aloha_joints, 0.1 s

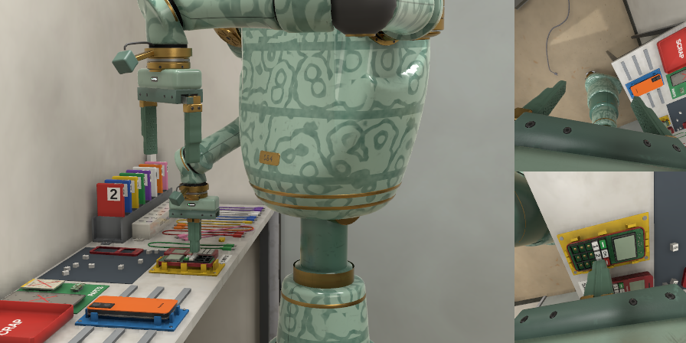R joints -50 25 7 122 46 -83 -10, 91 -350 50, 0 0 -100, 67 -74 0, 0. L joints 90 34 -89 102 124 -109 103, 441 135 360, 0 0 -100, 0 -100 0, 110. Torso joints 499. Base. Camera 1001 1070 503, -60 -78 -16, -79 61 0
[1.569, 0.589, -1.560, 1.775, 2.159, -1.909, 1.802, 1.00, -0.871, 0.433, 0.120, 2.130, 0.802, -1.452, -0.179, 0.00, 0.499, 0.000, 0.000, 0.000]

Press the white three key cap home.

[1.569, 0.588, -1.560, 1.775, 2.159, -1.909, 1.802, 1.00, -0.857, 0.430, 0.107, 2.098, 0.788, -1.428, -0.193, 0.00, 0.499, 0.000, 0.000, 0.000]
